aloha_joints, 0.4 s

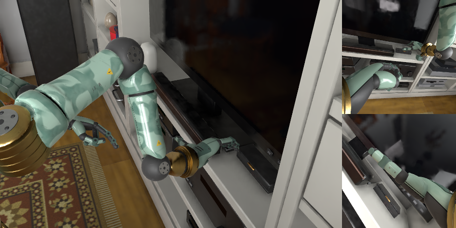R joints 107 11 -30 119 4 79 25, 405 -410 82, 47 -33 -82, 70 -41 58, 59, tips 103 18 36, 18 89 104, 3 90 105. L joints 82 18 72 106 59 17 -85, 299 -136 103, -53 -63 -57, -82 55 15, 0, tips 28 -65 80, 24 -93 101, 4 -34 54. Torso joints 485. Camera -179 -530 603, 77 32 -55, 39 -92 0
[1.430, 0.316, 1.256, 1.843, 1.023, 0.291, -1.490, 0.00, 0.028, -0.065, 0.080, 0.024, -0.093, 0.101, 0.004, -0.034, 0.054, 1.871, 0.191, -0.522, 2.078, 0.068, 1.378, 0.436, 0.73, 0.103, 0.018, 0.036, 0.018, 0.089, 0.104, 0.003, 0.090, 0.105, 0.485]

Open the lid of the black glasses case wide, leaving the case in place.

[1.483, 0.078, 0.842, 1.513, 1.155, -0.373, -1.470, 0.00, 0.028, -0.065, 0.080, 0.024, -0.093, 0.102, 0.004, -0.034, 0.054, 1.622, 0.252, -0.366, 1.745, 0.315, 1.381, 0.378, 0.74, 0.104, 0.018, 0.036, 0.018, 0.089, 0.104, 0.003, 0.090, 0.105, 0.485]
